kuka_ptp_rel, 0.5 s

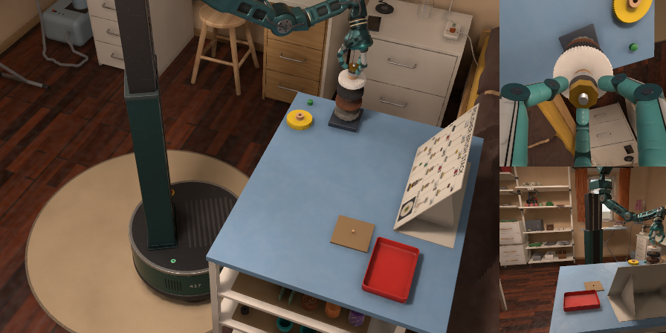R joints -8 51 55 -40 -100 -103, 637 11 252, 0 0 -100, -21 98 0, 43, tips 0 -29 152, 27 15 152, -25 15 152. Torso joints 763. Base. Camera 3 -1736 1545, 10 70 -70, 99 -14 1

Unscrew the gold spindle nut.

PTP_REL {A1 0.69, A2 10.66, A3 -22.97, A4 3.26, A5 -6.23, A6 27.41}
GRIP(48.0)
